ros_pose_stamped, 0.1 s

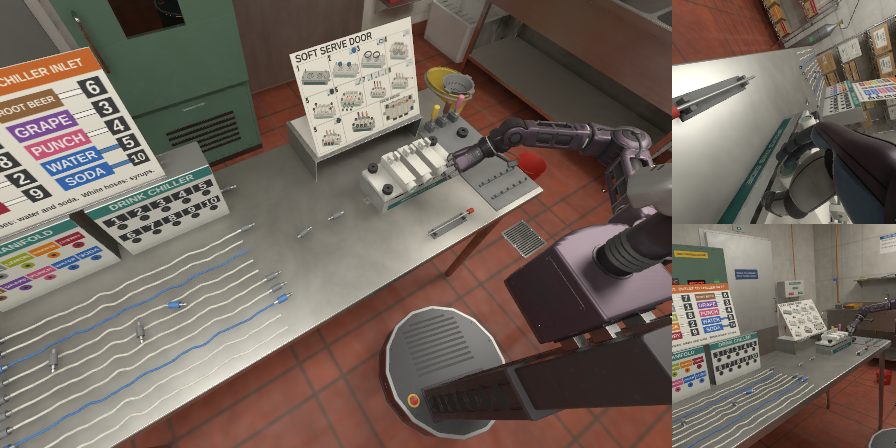R 492 -20 924, 36 10 -93, -26 97 0, 35, tips 13 15 104, 20 63 106, 6 63 105, -9 34 55, -18 33 50. Base. Camera -32 552 1703, 48 -18 -86, -29 -96 4
pose: {position: {x: 0.4921, y: -0.0201, z: 0.9236}, orientation: {x: -0.127, y: 0.974, z: 0.025, w: 0.187}}
gripper: {position: 0.0350}
thumb: {thumb_x: 0.0126, thumb_y: 0.0153, thumb_z: 0.1044}
index: {index_x: 0.0196, index_y: 0.0632, index_z: 0.1056}
middle: {middle_x: 0.0058, middle_y: 0.0625, middle_z: 0.1051}
ring: {ring_x: -0.0086, ring_y: 0.0341, ring_z: 0.0553}
little: {little_x: -0.0178, little_y: 0.0332, little_z: 0.0502}
base: {forward: 0.0000, left: 0.0000, turn_left: 0.000}

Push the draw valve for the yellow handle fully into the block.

pose: {position: {x: 0.4861, y: -0.0295, z: 0.9291}, orientation: {x: -0.103, y: 0.978, z: 0.022, w: 0.181}}
gripper: {position: 0.0342}
thumb: {thumb_x: 0.0125, thumb_y: 0.0154, thumb_z: 0.1044}
index: {index_x: 0.0196, index_y: 0.0627, index_z: 0.1056}
middle: {middle_x: 0.0052, middle_y: 0.0631, middle_z: 0.1050}
ring: {ring_x: -0.0087, ring_y: 0.0342, ring_z: 0.0549}
little: {little_x: -0.0175, little_y: 0.0333, little_z: 0.0502}
base: {forward: 0.0002, left: 0.0002, turn_left: 0.000}
